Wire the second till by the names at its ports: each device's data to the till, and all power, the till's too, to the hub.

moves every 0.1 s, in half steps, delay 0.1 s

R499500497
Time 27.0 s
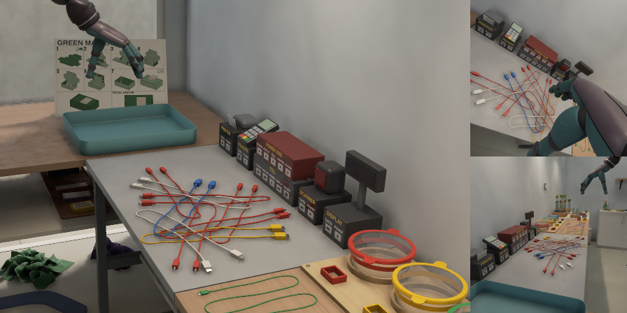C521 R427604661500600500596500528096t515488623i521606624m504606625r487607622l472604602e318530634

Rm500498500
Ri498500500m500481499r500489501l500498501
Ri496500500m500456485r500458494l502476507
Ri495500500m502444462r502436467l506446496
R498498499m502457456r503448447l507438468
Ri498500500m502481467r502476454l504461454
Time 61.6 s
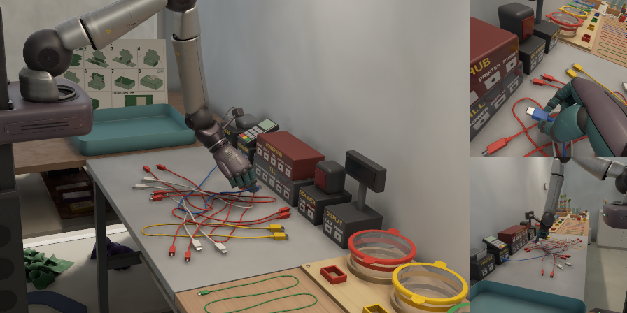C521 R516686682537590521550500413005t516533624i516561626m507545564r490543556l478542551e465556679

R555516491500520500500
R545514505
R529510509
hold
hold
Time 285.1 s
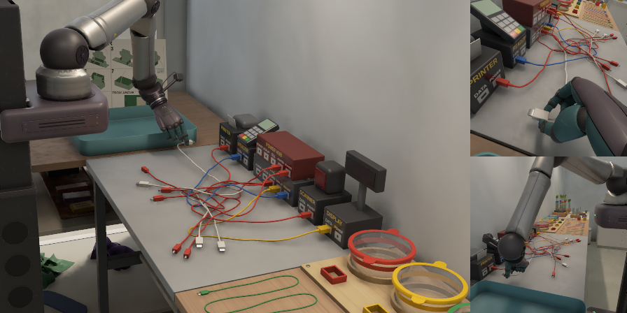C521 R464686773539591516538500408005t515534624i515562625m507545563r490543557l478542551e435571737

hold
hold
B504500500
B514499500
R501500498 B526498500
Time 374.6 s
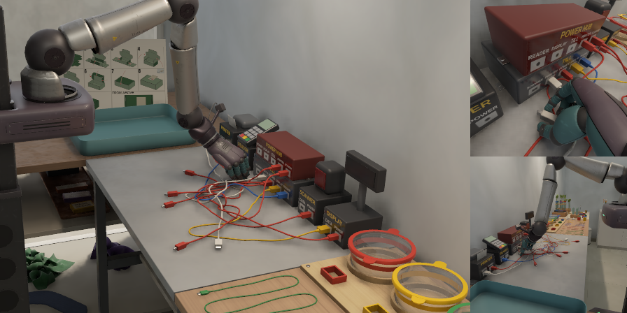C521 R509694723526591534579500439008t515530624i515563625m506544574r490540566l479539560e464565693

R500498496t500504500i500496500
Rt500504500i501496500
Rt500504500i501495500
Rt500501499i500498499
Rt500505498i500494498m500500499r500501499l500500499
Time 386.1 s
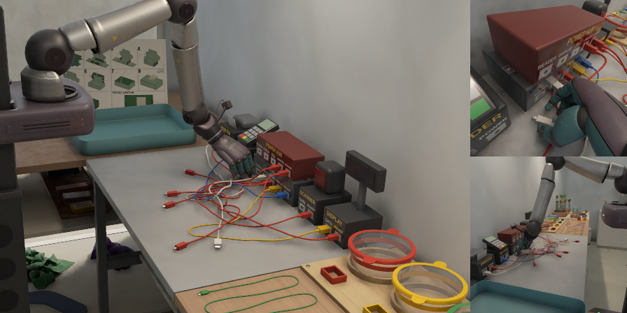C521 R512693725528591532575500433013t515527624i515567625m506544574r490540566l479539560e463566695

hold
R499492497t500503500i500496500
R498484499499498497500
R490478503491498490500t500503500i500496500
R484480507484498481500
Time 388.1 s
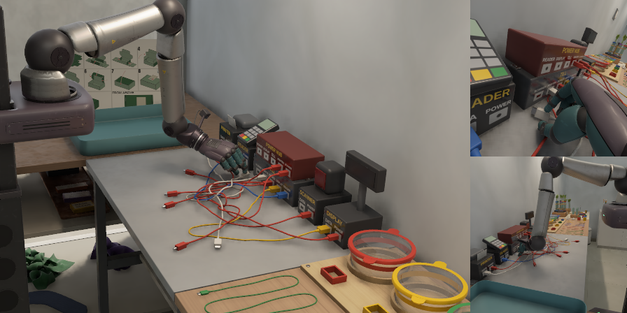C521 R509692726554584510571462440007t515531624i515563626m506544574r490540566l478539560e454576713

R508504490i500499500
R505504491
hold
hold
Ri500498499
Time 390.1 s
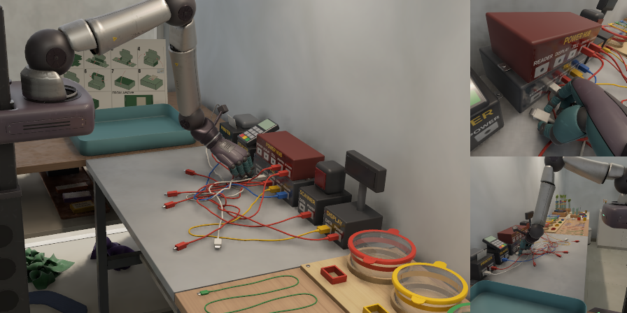C521 R513694723532590529576494436007t515531624i515562625m506544574r490540566l478539560e462568699

hold
hold
hold
hold
R499502497500504500500
R499502497500508500500t500503499i500498499
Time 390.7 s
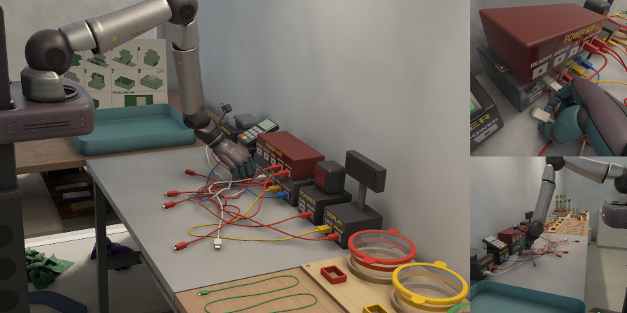C521 R513694723527591532577500436007t515531625i515562625m506544574r490540566l478539560e464566695

R498502499500508500500t500507498i501494498m500500499r500500499l501500499
Rt501511497i502490497m500500497r500500497l501500497
Rt501511497i502490497
Rm500500497r500500497
Rm500500497r500500497l501500498
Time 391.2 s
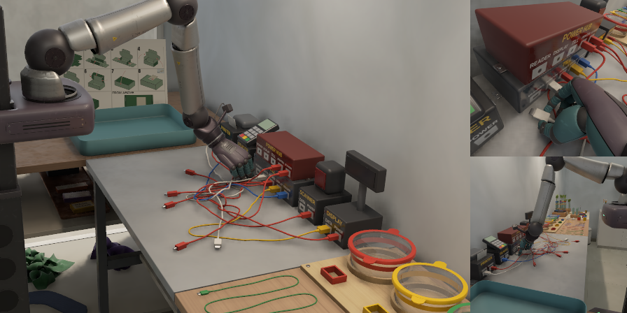C521 R513694723528591531574500433005t515532624i516561625m506544572r490540564l479539557e464567695

Rm500500497l501501498
Rm500500497r500500497l501500498
Rm500500497r500500497l500500498
hold
Rm500500497r500501497l500500498
hold
R498494495t501515495i501486495m500500497l500501498
R494482493500502500500t502517495i502485495m500501498r500501499
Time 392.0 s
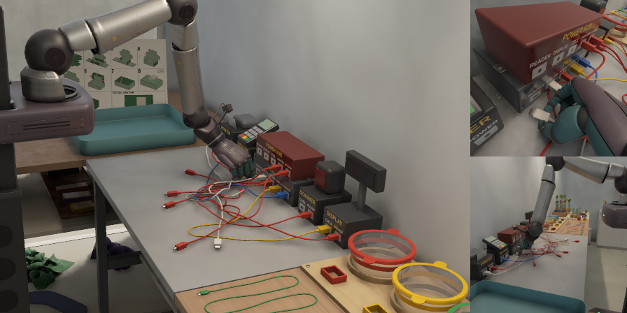C521 R513694723528591531574500433005t516532624i516561625m507544565r490541557l479540553e464567695

R490476492500506500500t501514496i502487496m500501498
R490478494500512500500t501508498i501492498r500501499l500501499
R491486495500518500500t501506498i501493498r499501499
R493492495500522500500
R496494494500522500500m500500501
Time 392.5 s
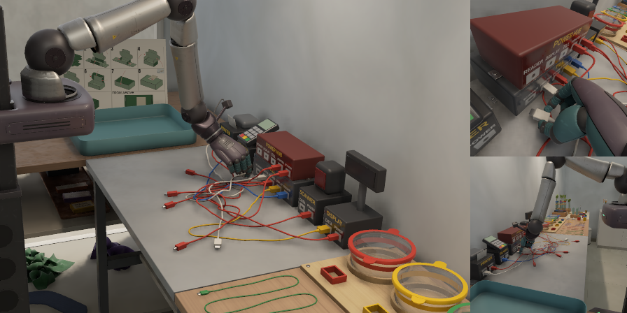C521 R511691722530591529569500428006t515533624i515561625m507545563r490542556l478541551e463564695

R496496494500522500500r500501500
R496496494500522500500
R496496494500522500500
R496496494500522500500
R496496494500522500500
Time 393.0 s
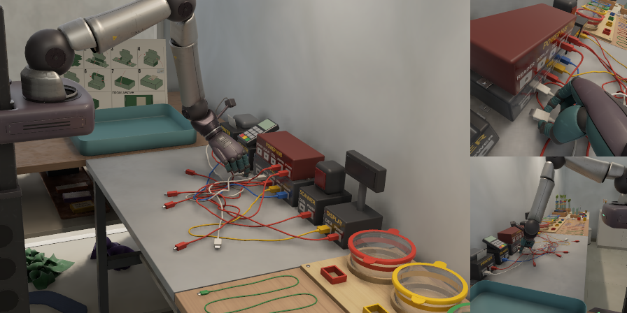C521 R511690721535591524556500417006t515532624i516561625m507545563r490543556l478541551e462565696

R496496494500524500500
R496496494500524500500
R495496496500522500500
R495496496500520500500
R495496496500516500500
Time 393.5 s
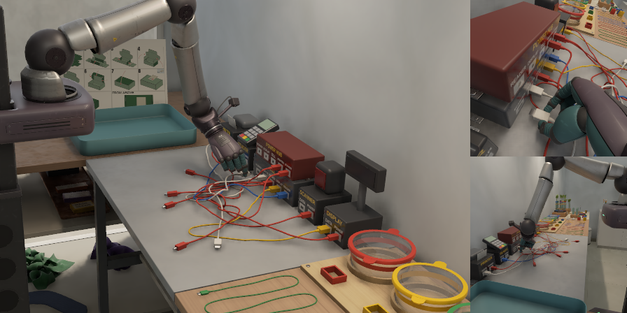C521 R510690720538591518542500409006t515532624i516561625m507545563r490543556l478541551e462566697

hold
hold
hold
R508500501503498497500
R518500505505494493500
R525502507505494491500
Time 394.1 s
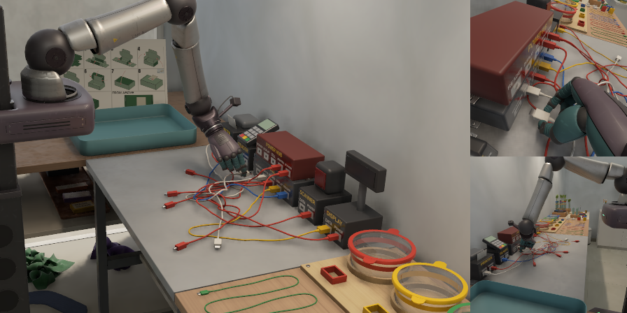C521 R510690720539591516537500407006t515532624i516561625m507545563r490543556l478541551e463567697

R526500510504494491500
R522500509
R519498507
hold
R506498500
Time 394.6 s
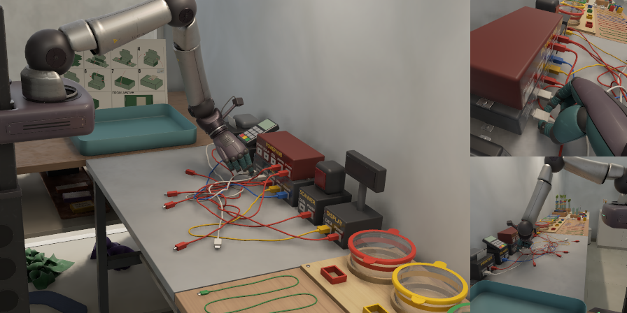C521 R515690722543588519540500408006t515532624i516561625m507545563r490543556l478541551e463569698

Rt502509498i501491497
Rt503510498i502489497
Rt503512497i502488496m500500499
Rt504514496i502486496
R506498502502504505500t505523492i504477491m499500500l500500501
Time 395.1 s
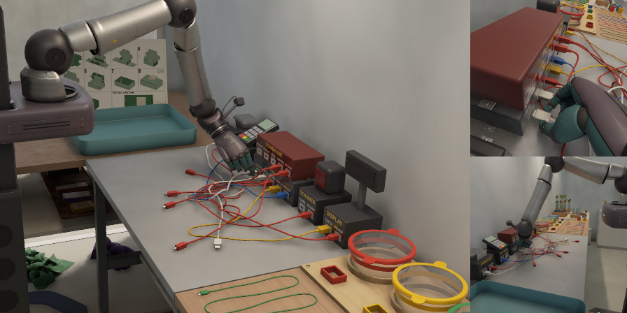C521 R516690722543588519540500408005t514533624i516561625m507545563r490543556l478541551e463569698

R509494505506512513500t506533485i506468484m500500501
R512494509507516516500t507533484i507467483
R512496509506518507500t507534484i507466482l501500500
R510500508506512496500t508533484m500500499
R509504505508502486500
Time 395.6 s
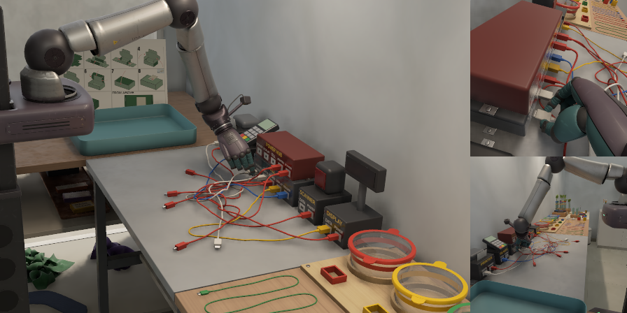C521 R516689722539590518533505406003t513535623i515561625m507545563r490543556l478541552e464569695

R511502504507492488500
R514498503503484499500
R516492504496488509500
R517490506494498517500
R515492512497506514500t511532485
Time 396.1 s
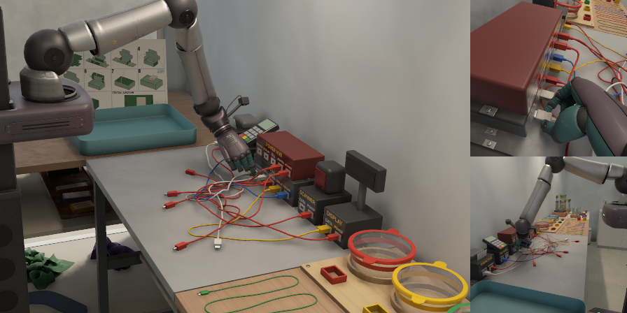C521 R517690722541589521536505407003t511535623i515561625m507545562r490543556l478541551e464569696

R510500512502512501500
R508504512504508489500
R509504510506500485500t508533484
R512502507504494489500
R514498508503494497500
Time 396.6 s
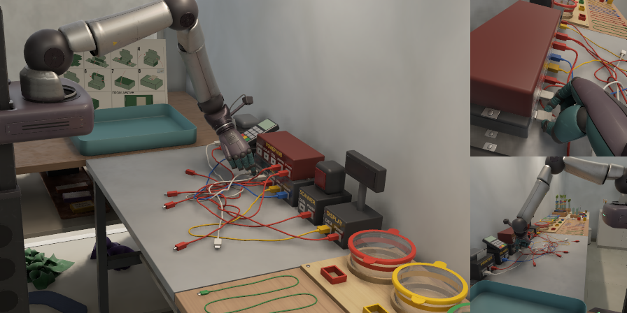C521 R517690723540590518531505405002t510536623i515561625m507545562r490543556l478541551e464570696

R513498509501496503500
hold
Rt513531485
hold
hold
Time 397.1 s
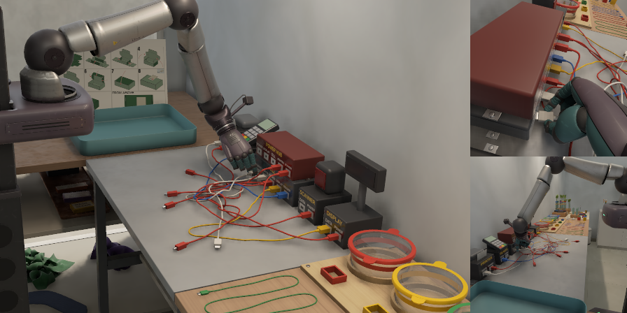C521 R518689722540590518532505406001t507537622i515562625m507545562r490543556l478541551e465570696

R505498504t513526489i506470486l500500499
R503498499t510518494i504478492
R501498496t503506499i501492498l500501500
Rt499499500i500501500l500500501
Rt499497500i499503500
R503500499t500496500i500505500
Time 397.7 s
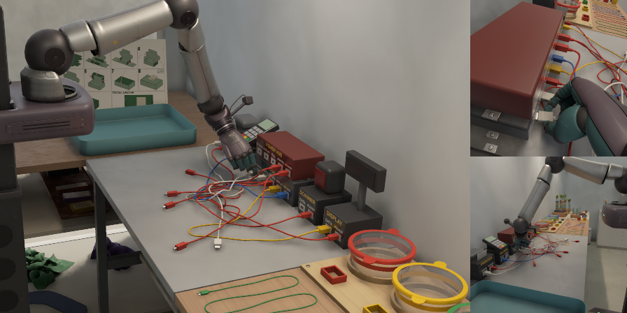C521 R518689722540590519533505406004t506535623i515564626m507545562r490543556l478542551e465569695

Rt505492501i500505500m500499505r500498503l500500502
Rt507493501i500503499m500499504r500497504l501498505
Rt507495501i500500499m500500506r500498507l501499503
Ri500498500m500500506l501498505
R495498496500498500500t503499501m500500506r500500504l501499504
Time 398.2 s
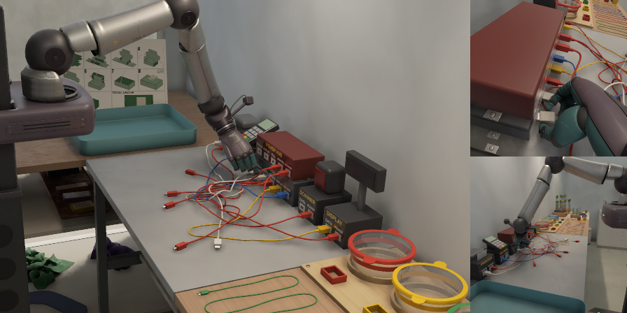C521 R519690722540590519533505406014t513527624i515568625m507544568r490540562l478540555e465569695

R492500493498498499500m499499505l501499503
R481502488496496500500m499500502r500500502l500500502
R472506485494496500500t501501500i500499500m500500502r500500502
R469506486491494501500t500506499i500494499m500500501r500500501
R473504487t501512497i501488497m500500498r500500498l500500498
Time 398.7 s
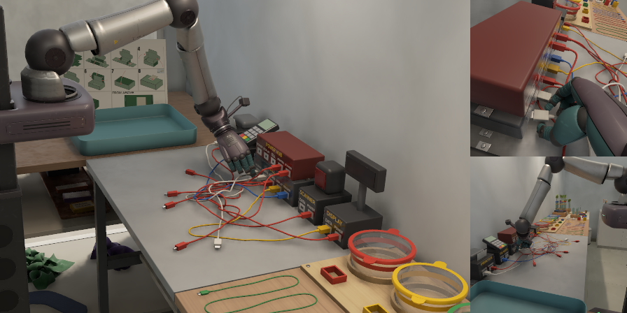C521 R516690721540590518535503406013t515527624i515566626m506543574r490540566l478539559e464569696

Rt501517495i502483495m500500497r500500497l501500497
R491500495t500501500i500499500m500500501r500500501l501500500
R497500497498500499500t500493502i499507502r500500502
Rt500494502i499505502l500500502
Rt501504499i501495499m500500499r500500499l500500499
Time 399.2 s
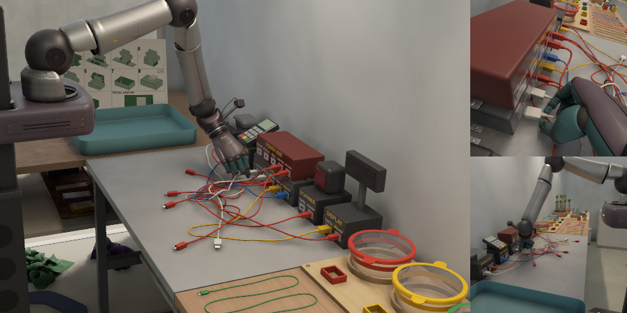C521 R513691719539591516537500407005t515532624i516561625m506543574r490540566l479539559e463568697

Rt501514496i502486495m500500497r500500497l500500497
Rt500503501i500498501m500501500r500500501l500500501
Rt500497502i499506502m500500501
Rt501500500i500500501m500500501r500500501l500500502
Rt501511497i502489496m500500497r500500497l500501498
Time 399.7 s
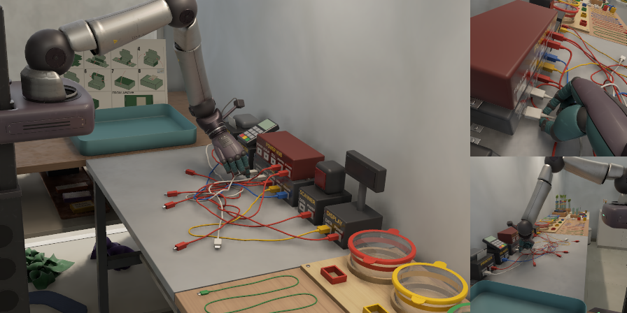C521 R513691719539591516537500407001t515536624i516559625m506544574r490540566l479539560e463569697

Rt502516494i503483493m500500497r500500497l501500497
Rt501511497i502488496m500500497r500500497l501501497
Rt501507498i501492498m500500497r500500497l501501498
Rt501507498i501492498m500500497l501500498
Rt501509497i501491496m500500497r500500497l500500498
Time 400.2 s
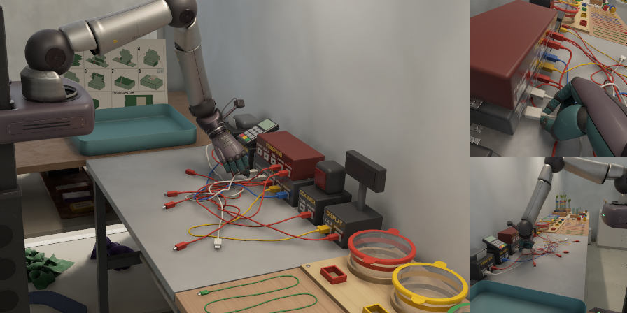C521 R513691719539591516537500407000t515539623i516554625m506544569r490540562l479540556e463569697

Ri502490496m500500497r500500497l500500498
Rt502510497m500500497l500500498
Ri502490496m500500497r500501497l500501498
Rt502511497i502489496m500500497l500501498
Rt502512496i502488495m500501498
Rt503520492i504480491r499502499l500501499
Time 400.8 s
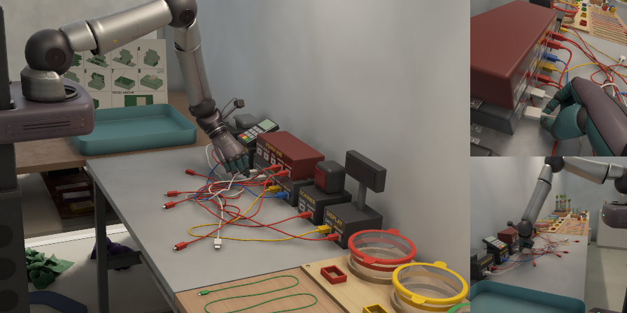C521 R513691719539591516537500407000t515540623i517554625m507544564r490541557l478541552e463569697

Rt505530484i506470483
Rt504526487i506473486m500500501r500501501
Rt504507496i501493496m500500502r500500503l501499503
Rt506486503i498514502m500500506r500497505l501497505
Rt506479505i497522504m500499509r500498507l500498504
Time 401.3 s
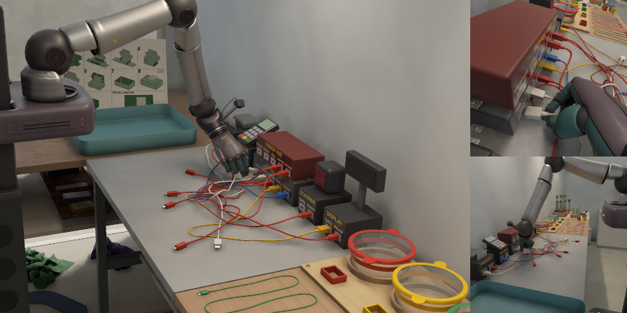C521 R513691719539591516537500407000t508546620i518546622m507545565r490542558l479541553e463569697

Rt507481504r500500505
Rt503488502i499511502m500499504r500500505l500500502
Rt503493500m500500502r500500502
Rt503496501r500500502
Rl500500502
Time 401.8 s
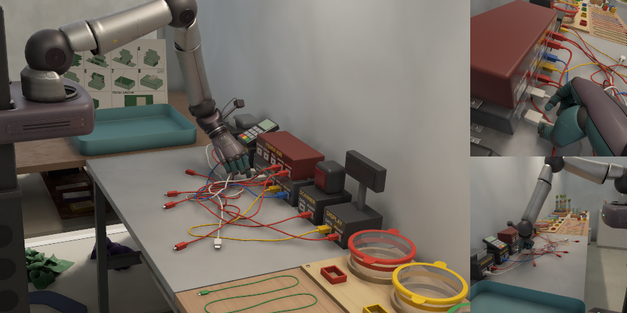C521 R513691719539591516537500407015t514526624i515567625m507544574r490540566l478539557e463569697

hold
Rt503500500
R500498496l501500501
Rt502501500
Rt499502500
